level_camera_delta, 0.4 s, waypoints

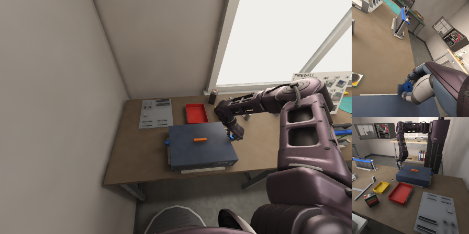R 307 559 361, 1 100 0, 89 -1 -45, 20, tips 11 21 104, 20 53 106, 5 53 105, -8 36 47, -18 35 42. Base. Head -12 48. Camera 664, 0 74 67, 100 0 0

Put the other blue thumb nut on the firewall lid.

R500502501500398501508t500497499i500505500m500506500r500500500l501499501 B500500500
